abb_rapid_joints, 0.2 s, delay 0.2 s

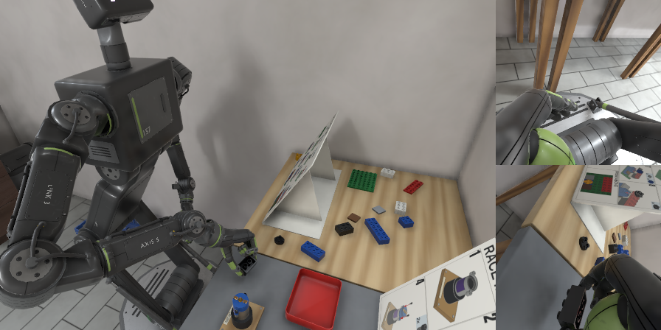R joints 47 58 -83 120 25 -38 1, 418 -159 823, 45 -15 -88, 31 95 -1, 27, tips 15 17 125, 15 74 125, 7 44 67, -10 40 59, -21 40 54. L joints -37 25 -28 68 130 -33 -81, -9 111 556, -35 -70 -63, -94 27 21, 96, tips 15 12 123, 21 -106 124, 4 -106 125, -12 -107 122, -28 -104 102. Torso joints 451. Base. Camera 621 -651 1464, -30 80 -53, 94 33 -4
T_ROB_R: MoveAbsJ [46.6,58.3,-82.7,119.8,25.2,-37.5,0.6], vmax, fine, tool0;
T_ROB_R: g_MoveTo 27.0;
T_ROB_R: Set_thumb [15.1,16.8,124.6];
T_ROB_R: Set_index [15.0,74.0,125.4];
T_ROB_R: Set_middle [6.5,43.6,67.2];
T_ROB_R: Set_ring [-9.7,40.0,59.1];
T_ROB_R: Set_little [-21.0,40.4,53.6];
T_ROB_L: MoveAbsJ [-37.1,24.8,-28.0,67.7,130.2,-32.8,-81.2], vmax, fine, tool0;
T_ROB_L: g_MoveTo 96.0;
T_ROB_L: Set_thumb [15.2,12.0,123.1];
T_ROB_L: Set_index [21.1,-105.7,124.2];
T_ROB_L: Set_middle [4.0,-106.3,125.3];
T_ROB_L: Set_ring [-12.5,-106.8,121.6];
T_ROB_L: Set_little [-28.0,-104.4,102.2];
Set_torso [450.6];
Set_base [0.0,0.0,0.0];

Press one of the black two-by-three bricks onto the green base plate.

T_ROB_R: MoveAbsJ [64.1,55.5,-93.6,107.8,79.2,-35.4,-30.9], vmax, fine, tool0;
T_ROB_R: g_MoveTo 12.0;
T_ROB_R: Set_thumb [16.1,32.4,122.3];
T_ROB_R: Set_index [16.9,59.1,122.4];
T_ROB_R: Set_middle [6.5,43.6,63.3];
T_ROB_R: Set_ring [-9.8,40.5,57.4];
T_ROB_R: Set_little [-21.1,41.0,51.4];
T_ROB_L: Set_thumb [15.0,11.9,123.1];
T_ROB_L: Set_index [21.1,-105.6,124.2];
T_ROB_L: Set_middle [3.9,-106.2,125.3];
T_ROB_L: Set_ring [-12.6,-106.9,121.5];
T_ROB_L: Set_little [-28.1,-104.4,102.2];
Set_base [0.1,0.0,0.0];
